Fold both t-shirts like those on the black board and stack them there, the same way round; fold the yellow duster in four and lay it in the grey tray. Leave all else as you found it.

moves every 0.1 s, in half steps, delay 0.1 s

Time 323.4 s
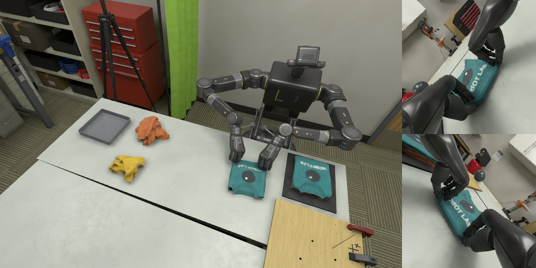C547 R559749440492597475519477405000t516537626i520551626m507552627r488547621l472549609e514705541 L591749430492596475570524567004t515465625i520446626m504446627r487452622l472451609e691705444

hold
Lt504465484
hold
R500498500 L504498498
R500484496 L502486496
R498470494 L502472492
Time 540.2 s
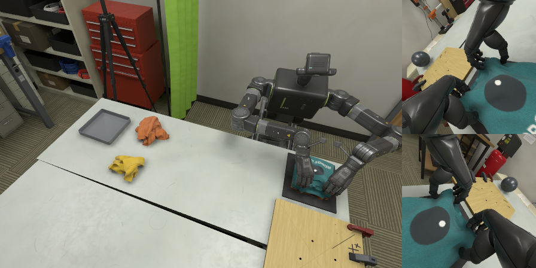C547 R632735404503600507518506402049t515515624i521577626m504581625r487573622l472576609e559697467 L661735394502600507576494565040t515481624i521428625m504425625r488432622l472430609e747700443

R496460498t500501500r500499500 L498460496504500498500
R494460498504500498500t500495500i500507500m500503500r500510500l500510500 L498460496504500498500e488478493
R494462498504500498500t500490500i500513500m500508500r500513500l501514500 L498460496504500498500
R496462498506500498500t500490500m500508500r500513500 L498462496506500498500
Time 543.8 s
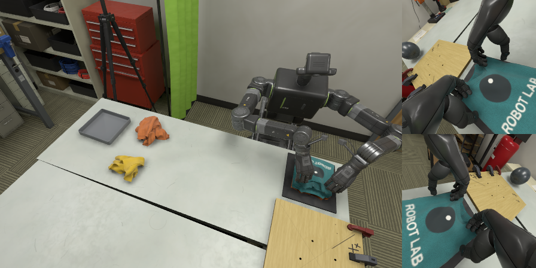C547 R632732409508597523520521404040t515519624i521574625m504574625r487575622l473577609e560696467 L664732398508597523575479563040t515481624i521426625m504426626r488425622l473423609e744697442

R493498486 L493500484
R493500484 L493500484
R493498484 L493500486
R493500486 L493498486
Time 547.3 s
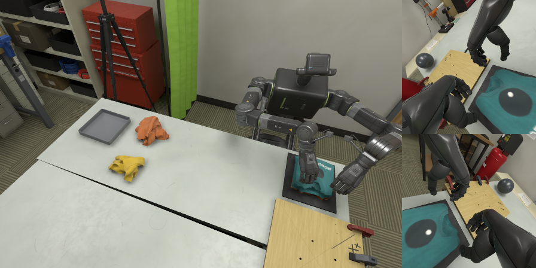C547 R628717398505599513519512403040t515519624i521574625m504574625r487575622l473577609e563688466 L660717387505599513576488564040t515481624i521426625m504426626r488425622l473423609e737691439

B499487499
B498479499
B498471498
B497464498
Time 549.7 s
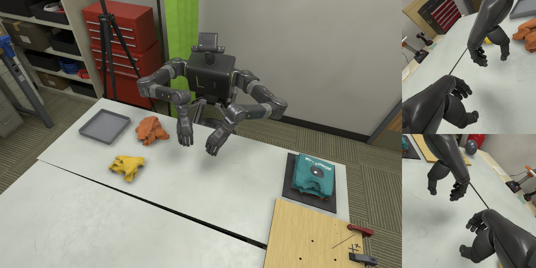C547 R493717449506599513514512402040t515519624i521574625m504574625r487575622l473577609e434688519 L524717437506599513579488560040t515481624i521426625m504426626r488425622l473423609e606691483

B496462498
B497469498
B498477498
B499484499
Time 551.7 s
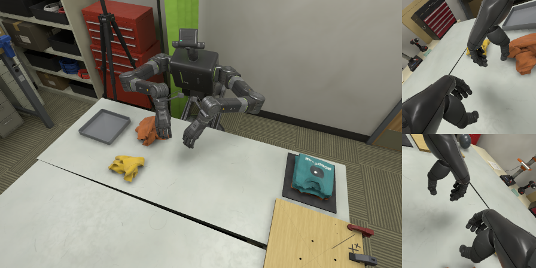C547 R467717460506599513512512402040t515519624i521574625m504574625r487575622l473577609e407688531 L498717447505599513579488560040t515481624i521426625m504426626r488425622l473423609e579691493

B499489499
B499489499
B499489499
B499488500
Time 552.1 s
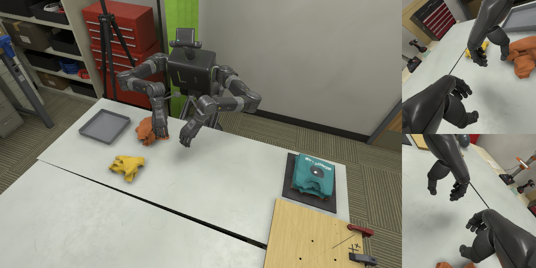C547 R463717462506599513512512402040t515519624i521574625m504574625r487575622l473577609e403688533 L494717448505599513580488559040t515481624i521426625m504426626r488425622l473423609e575691495

B499488500
B499489499
B499489499
B499489499
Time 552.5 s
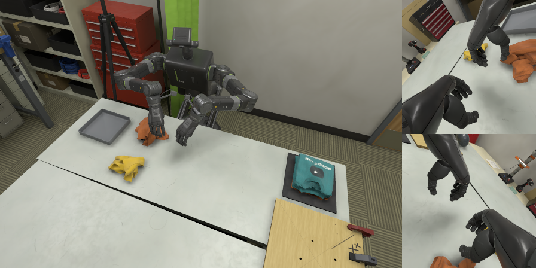C547 R458717463506599513512512401040t515519624i521574625m504574625r487575622l473577609e399688535 L489717450506599513580488559040t515481624i521426625m504426626r488425622l473423609e570691496

B499489500
B499490499
B499491500
B499492500
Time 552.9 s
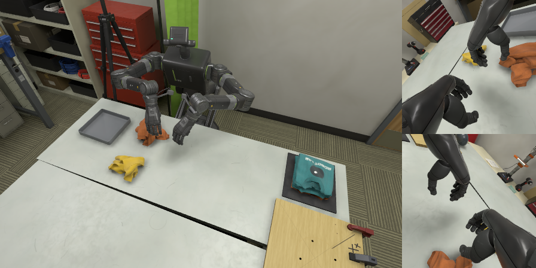C547 R454717465506599513512512401040t515519624i521574625m504574625r487575622l473577609e395688537 L485717452506599513580488559040t515481624i521426625m504426626r488425622l473423609e566691498

B499492500
B500493499
B500493499
B500494499
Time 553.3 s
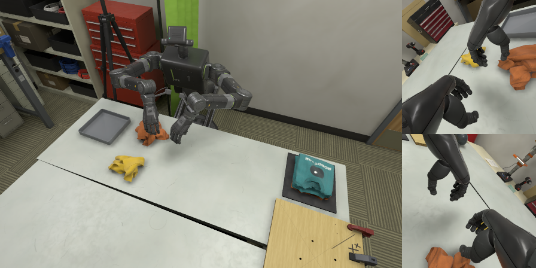C547 R451717466506599513512512401040t515519624i521574625m504574625r487575622l473577609e391688538 L482717453506599513580488559040t515481624i521426625m504426626r488425622l473423609e563691499

B499495500
B499497500
B500498500
hold
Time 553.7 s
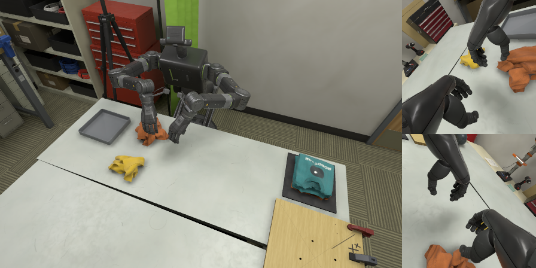C547 R449717467506599513512512401040t515519624i521574625m504574625r487575622l473577609e390688539 L480717454506599513580488559040t515481624i521426625m504426626r488425622l473423609e561691500

hold
hold
hold
hold
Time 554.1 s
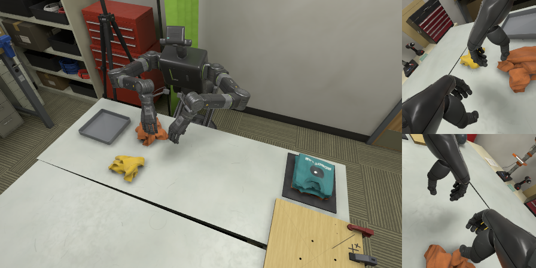C547 R449717467506599513512512401040t515519624i521574625m504574625r487575622l473577609e389688539 L480717454506599513580488559040t515481624i521426625m504426626r488425622l473423609e561691500

hold
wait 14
R483500525498502500500t500497500i500503500m500502500r500502500l500503500 L478500505498504500500t500503500i500497500m500497500r500498500l500498500
R468504546496506502500 L458502508496508502500
R457506560496508502500l500502500 L443504511496510502500t500502500i500498500
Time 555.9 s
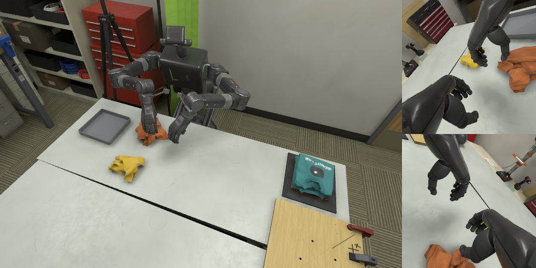C547 R449717468505599513512512401041t515519624i521575625m504575625r487575622l473577609e388688540 L480717454505599513580488559041t515481624i521425625m504425626r488424622l473423609e560691500

R459506560496508502500 L445504511496510504500
R461504560496506502500 L445504509496510504500
R461506560496506504500 L445504509494510504500
R459506560496506504500 L445502509494510502500
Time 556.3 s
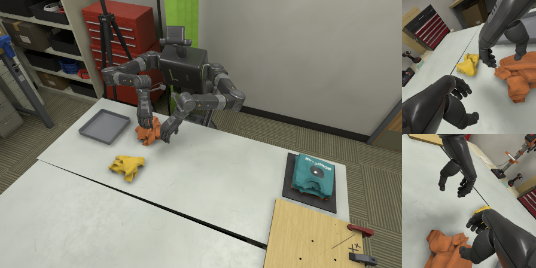C547 R441719480505600509506508401045t515517624i521577625m504576625r487577622l473579609e376690547 L469719456504599510584491553045t515483624i521423625m504423626r488423622l473421609e554692497

R459506560496506502500e454502542 L447504509496510502500
R459504560496506502500 L447504509496510504500
R459504560498508502500 L445506509494510504500e462500492
R461506560498508502500 L445506509494510504500e462498494
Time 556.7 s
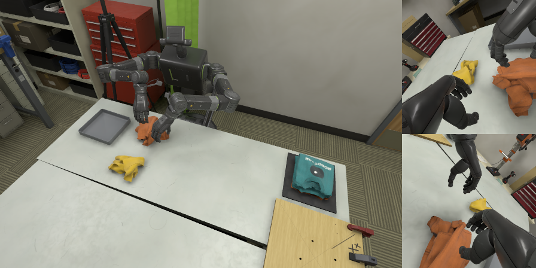C547 R433720491503600505502505400045t515517624i521577625m504576625r487577622l473579609e367691556 L458720457503600506588494547045t515483624i521423625m504423626r488423622l473421609e546693496

R461506558496508502500 L447504509496510502500
R461506558496506504500 L449502510496510502500
R461506560496506504500 L447504509496510504500
R461506558498506504500 L447504509494510504500
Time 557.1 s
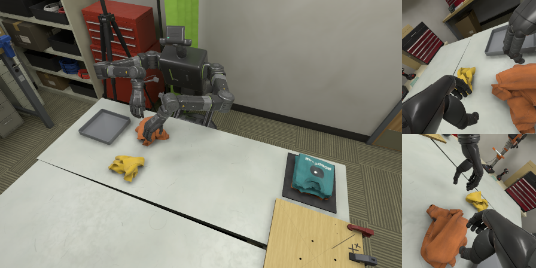C547 R425722502502600502496502400045t515517624i521577625m504576625r487577622l473579609e359692565 L447721458502600503591497541045t515483624i521423625m504423626r488423622l473421609e539692495

R463504554496506502500 L452504508496510504500
R476502537498504502500 L468502506496508502500
R491500516
hold
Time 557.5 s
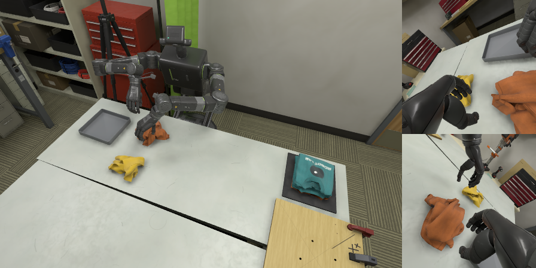C547 R418723512500600499492499400045t515517624i521577625m504576625r487577622l473579609e352694575 L438722460500600500594500535045t515483624i521423625m504423626r488423622l473421609e531693494

hold
hold
hold
R504496500 L504498500
hold
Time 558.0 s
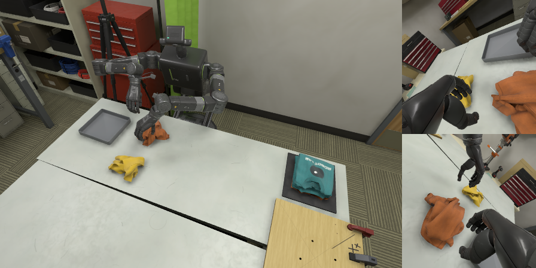C547 R418723512500600500492500400045t515517624i521577625m504576625r487577622l473579609e353694575 L438722460500600500594500535045t515483624i521423625m504423626r488423622l473421609e531693494

hold
R502498502
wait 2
Lt500501500i500499500m500501499
Lt500507501i499491501m500510495r500506498l500501500
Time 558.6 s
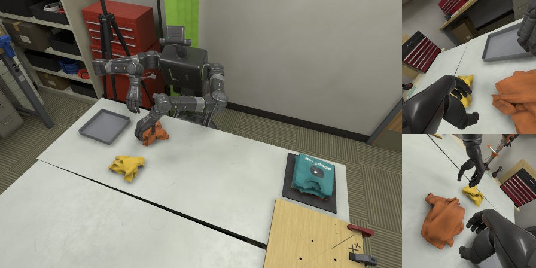C547 R418723512500600500492500400045t515517624i521577625m504576625r487577622l473579609e353694575 L438722459500600500594500535045t515483624i521423625m504423626r488423622l473421609e531694494

Lt500517501i497484501m501525480r500520487l502516497
Lt500522500i495477499m502531460r502536465l505534483
Lt500521498i495480497m501520461r502528456l506538461
Lt500514497m501508474r502514460l505521457
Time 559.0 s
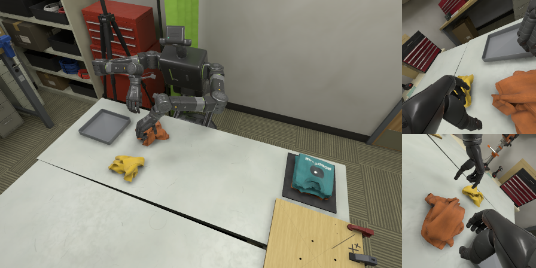C547 R418723512500600500492500400045t515517624i521577625m504576625r487577622l473579609e353694575 L438722459500600500594500535060t515502625i517402626m505454594r489454597l476449599e531694494

Lm501501488l501506473
Li500499500m500501494r500500492l500500490
Lt500501500r500500498
R500498498500498500500t500498500i500502500m500503500r500503500l500502500 L504496506t500491502i500510502l500499496
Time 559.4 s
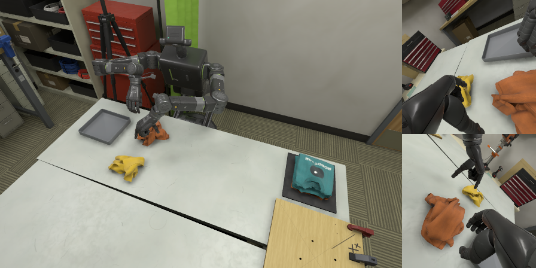C547 R418723512500600500492500400045t515517624i521577625m504576625r487577622l473579609e353694575 L438722459500600500594500535072t515512623i515394624m506457575r490460567l479462563e531694494

R493496484500486500500 L507496518500502500500t500485502i500512502r500500499
R483496471500474500500l500502500 L513494531t500485501i500511501
R480494465500468500500 L516494539500504500500t500489500i500510500
R480494465498468500500 L516492539500504500500t500490500i500511500
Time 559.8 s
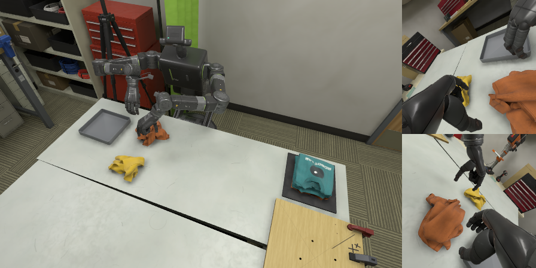C547 R416723509500600500504500400049t515515624i521579625m504579625r487580622l473581609e352695576 L439722463500600499594500534050t515497625i515407626m506457575r490460566l479461560e533694494

R482494465498468500500e498506506 L516492539500506500500t500488500i500511500
R482494463500468500500e498504502 L516492539t500488500i500511500
R482494463500470500500 L516492539502504500500t500490500i500511500e522494503
R482494463498468500500 L516492539502504500500t500492500i500512500
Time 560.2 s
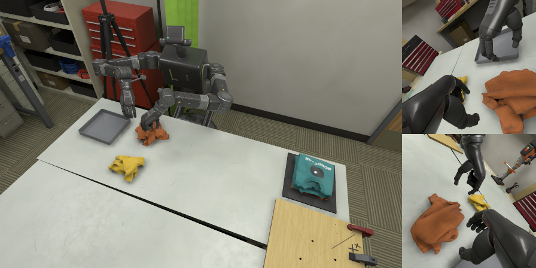C547 R412722501500600500525500403049t515515624i521579625m504579625r487580622l473582609e351696578 L442721471500600499595500531030t515484625i515421626m506457575r490460566l479461560e538694495

R480494463498468500500 L516492539500506500500t500492500i500506500
R480494465500468500500 L514494541500506500500t500497500i500505500
R482496465500468500500 L514494539
R482496465500468500500 L516494539502504500500t501494498i501510498m500499499r500500499l500500499
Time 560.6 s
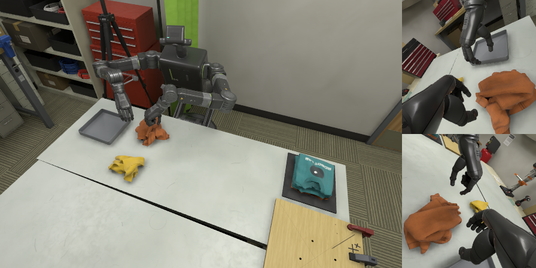C547 R408722494500600500545500411049t515515624i521579625m504579625r487580622l473582609e352698576 L445720478500600499596500528018t515477625i515430626m506457574r490460566l479461560e543693495

R482494465498468500500 L516492539500504500500t500498500i499501500m500499500r500499500l501500500
R480494465498468500500 L516492539500506500500t500499500i499499500r500500501
R482494463500468500500 L516492541500506500500r500500501
R490496465500468500500 L510496541502506500500i500499500
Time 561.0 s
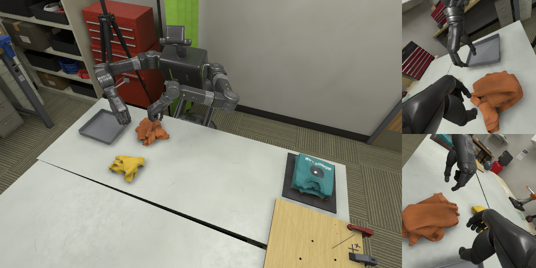C547 R403721487501600500564500423049t515515624i521579625m504579625r487580622l473582609e355699571 L448719485500600499597500525015t515474624i515432626m506456574r490460566l479461560e546693496

R513500471500468500500 L494500544502508500500
R535504476500468502500 L476504549500510500500e478496495
R547506476500468502500e536498452 L465506552500510500500e468494494
R549504476498468500500 L465506552500510500500
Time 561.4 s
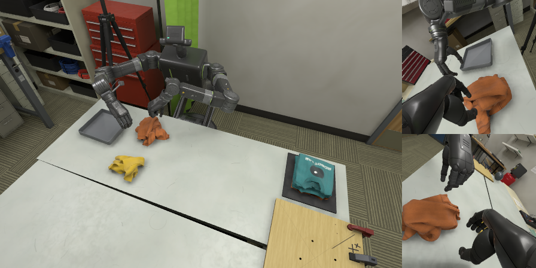C547 R407722481500600501579500439049t515515624i521579625m504579625r487580622l473582609e360700562 L446719494500600500598500519016t515475624i515432626m506456574r490460566l479461560e546693496

R551504476498468500500 L465504552500512500500
R551506478500468500500 L465506550500512500500
R551508476500468500500 L463506552500512500500
R549506476500470500500 L465506550500510500500
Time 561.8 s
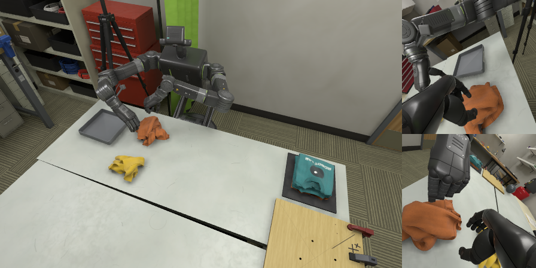C547 R416723476500600500591500458049t515515624i521579625m504579625r487580622l473582609e368700553 L439721504500600500599500512016t515475624i515432626m506456574r490460566l479461560e539692495

R549506476500468500500 L465506552500510500500
R549506478500468500500 L467506552500510500500
R549506478498468500500 L465506552500512502500
R545508480498472502500 L470510547500510502500e464500502
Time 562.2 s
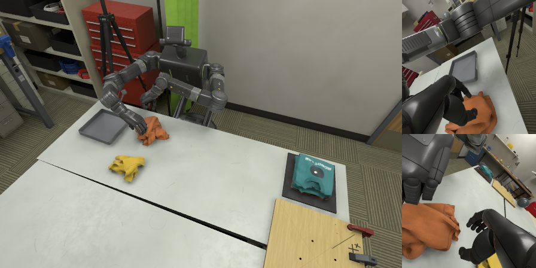C547 R426725470501600501598499479049t515515624i521579625m504579625r487580622l473582609e379699544 L432722514500600500600500505016t515475624i515432626m506456574r490460566l479461560e531692494

R529516487 L483520529500506500500
R514524495500494500500 L495530512
R502530500 L502536504
R504530500 L500538502
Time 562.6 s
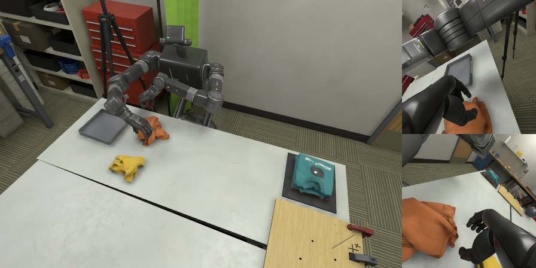C547 R430729468500600500599500489049t515515624i521579625m504579625r487580622l473582609e388699539 L429727519500600500600500501016t515475624i515432626m506456574r490460566l479461560e526693495

R504530500 L500536502
R504530500 L502536502
R504530500 L502536502
R504524500 L502532504
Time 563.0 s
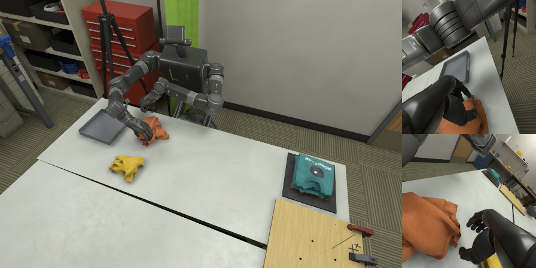C547 R431735467500600500599500489049t515515624i521579625m504579625r487580622l473582609e387703539 L429735519500600500600500501016t515475624i515432626m506456574r490460566l479461560e527698494

R504514502 L502518504
hold
hold
hold
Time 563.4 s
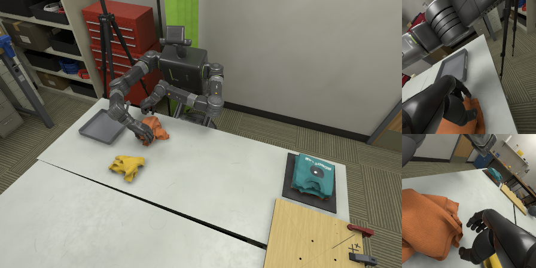C547 R431738467501600500599500489049t515515624i521579625m504579625r487580622l473582609e388705539 L429738519500600500600500501016t515475624i515432626m506456574r490460566l479461560e527700494

R500498502
L500498500
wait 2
R502506502e500496498 L502506500
R502514504e500502500 L502514498
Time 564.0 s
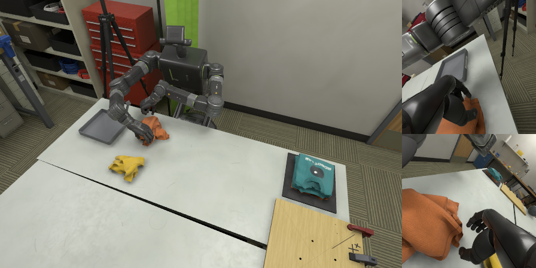C547 R431738467501600500599499489049t515515624i521579625m504579625r487580622l473582609e387705539 L429738519500600500600500501016t515475624i515432626m506456574r490460566l479461560e527700494

R502518504e500508500 L502520498
R504518504 L502518496
R504518504 L502520496
R504518502 L502518496
